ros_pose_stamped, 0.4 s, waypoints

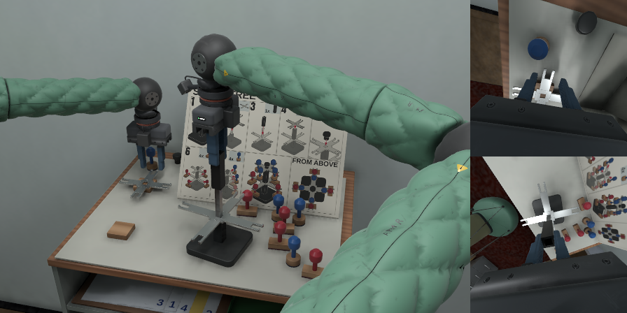R 767 -1 242, -1 0 -100, 100 -9 -1, 21. L 976 296 55, 0 0 -100, 14 -99 0, 43. Camera -49 -377 726, 81 34 -48, 37 -93 -1
right_pose: {position: {x: 0.7666, y: -0.0014, z: 0.2424}, orientation: {x: -0.738, y: -0.675, z: 0.003, w: 0.002}}
right_gripper: {position: 0.0212}
left_pose: {position: {x: 0.9757, y: 0.2958, z: 0.0547}, orientation: {x: 0.997, y: 0.072, z: 0.001, w: 0.001}}
left_gripper: {position: 0.0435}

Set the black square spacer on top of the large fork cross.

right_pose: {position: {x: 0.7668, y: -0.0016, z: 0.1908}, orientation: {x: -0.738, y: -0.675, z: 0.003, w: 0.002}}
right_gripper: {position: 0.0000}
left_pose: {position: {x: 0.9753, y: 0.2959, z: 0.0275}, orientation: {x: 0.997, y: 0.072, z: 0.000, w: 0.001}}
